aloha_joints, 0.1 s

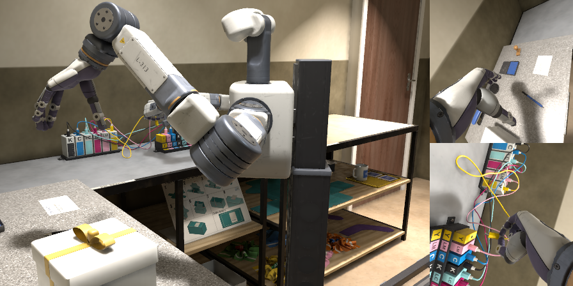R joints 46 79 -43 115 21 -83 10, 522 -559 157, 2 -85 -52, 100 2 0, 0, tips 16 37 106, 19 53 108, 7 45 63, -11 43 56, -22 42 51. L joints 97 88 -53 108 91 -98 20, 420 460 315, 0 0 -100, -100 0 0, 96, tips 15 12 123, 21 -106 124, 4 -106 125, -13 -107 122, -28 -104 102. Torso joints 576. Base. Camera 38 1239 458, 11 -97 -22, -99 -12 0
[1.701, 1.530, -0.923, 1.881, 1.593, -1.703, 0.348, 1.00, 0.015, 0.012, 0.123, 0.021, -0.106, 0.124, 0.004, -0.106, 0.125, -0.013, -0.107, 0.122, -0.028, -0.104, 0.102, 0.808, 1.387, -0.745, 2.012, 0.367, -1.457, 0.166, 0.00, 0.016, 0.037, 0.106, 0.019, 0.053, 0.108, 0.007, 0.045, 0.063, -0.011, 0.043, 0.056, -0.022, 0.042, 0.051, 0.576, 0.000, 0.000, 0.000]

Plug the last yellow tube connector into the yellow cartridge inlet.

[1.700, 1.529, -0.924, 1.880, 1.591, -1.703, 0.347, 1.00, 0.015, 0.012, 0.123, 0.021, -0.106, 0.124, 0.004, -0.106, 0.125, -0.013, -0.107, 0.122, -0.028, -0.104, 0.102, 0.742, 1.410, -0.802, 1.999, 0.170, -1.464, 0.195, 0.00, 0.018, 0.040, 0.105, 0.020, 0.049, 0.106, 0.007, 0.045, 0.064, -0.011, 0.043, 0.056, -0.022, 0.042, 0.052, 0.576, 0.000, 0.000, 0.000]
